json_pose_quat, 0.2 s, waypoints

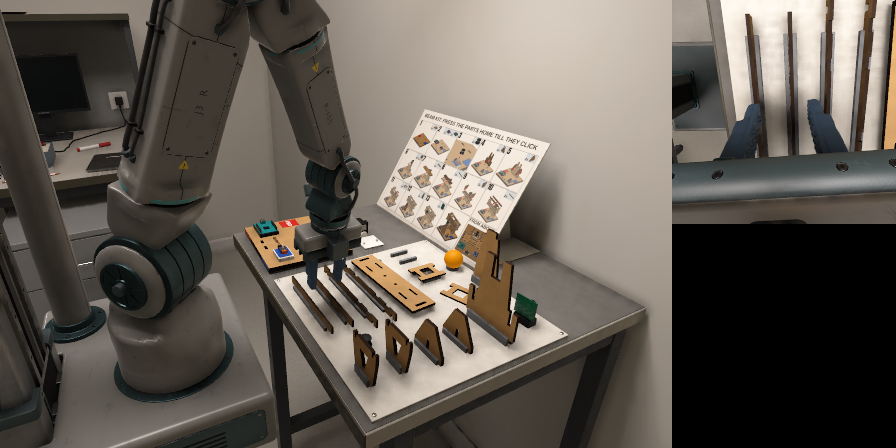R 340 92 926, 0 19 -98, 100 7 1, 43. Base. Camera 63 -554 1370, 38 82 -43, 90 -43 -1
{"arm": {"position": [0.340, 0.092, 0.926], "rotation": [0.066, -0.679, -0.728, -0.068], "gripper": 0.043}, "base": [0.000, 0.000, 0.000]}

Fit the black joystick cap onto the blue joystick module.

{"arm": {"position": [0.345, 0.037, 0.923], "rotation": [0.038, -0.675, -0.736, -0.045]}}
